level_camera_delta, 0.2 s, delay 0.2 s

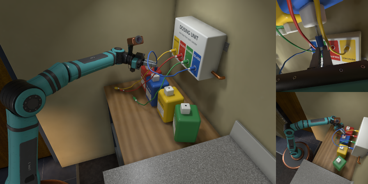R 84 522 920, 95 11 -29, 29 0 96, 8. Camera 1630, -1 61 79, 100 2 0

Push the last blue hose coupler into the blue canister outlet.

R501509500500500500493
